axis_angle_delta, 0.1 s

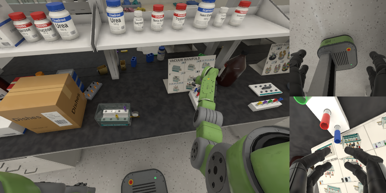R 677 -534 1041, 46 -28 -84, 51 86 0, 28, tips 18 -22 147, 18 22 147, -18 22 147, -18 -22 147. L 98 435 694, -7 -28 -96, 97 -26 0, 126, tips 18 74 147, 18 -74 147, -18 -74 147, -18 74 147. Base. Head -8 51. Camera 108 -11 1683, 62 -9 -78, -14 -99 0

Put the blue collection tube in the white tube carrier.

right position: 0.0 0.0 -0.4; rotation: -0.10 -0.67 0.73 0.3; gripper: 2.8; thumb: 0.0 0.0 0.0; index: 0.0 0.0 0.0; middle: 0.0 0.0 0.0; ring: 0.0 0.0 0.0
left position: 0.0 0.0 0.0; rotation: -0.73 -0.68 0.03 0.1; ring: 0.0 0.0 0.0
base: 0.0 0.0 0.0
